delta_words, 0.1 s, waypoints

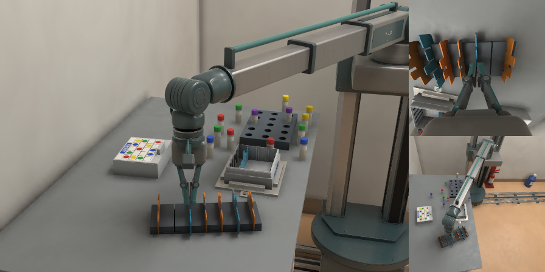R -33 571 933, 1 99 -10, -100 0 -6, 1. Base. Camera 635, 0 41 91, 100 0 0

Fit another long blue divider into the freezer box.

R up 60 away 10 close 1
